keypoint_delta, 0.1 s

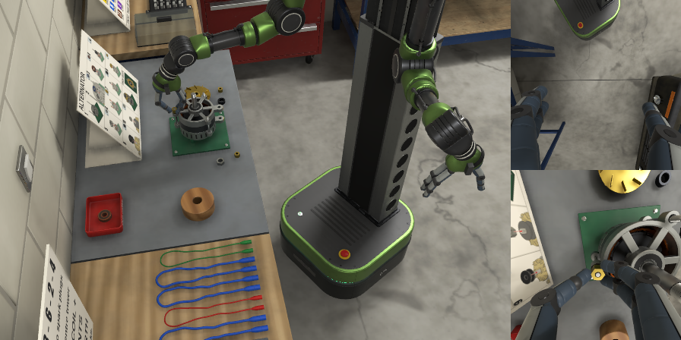R -311 1303 1396, 5 100 1, 99 -5 15, 11, tips 0 -14 146, 12 15 147, -12 12 147. L 493 1183 939, 0 100 0, 100 0 6, 126, tips 0 75 145, 12 -74 147, -12 -74 147. Base. Camera 1439, -2 76 65, 100 3 0

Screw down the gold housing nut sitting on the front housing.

R500501503512499506490500486t500514494i500490496m500493496 L500500500 B500500500
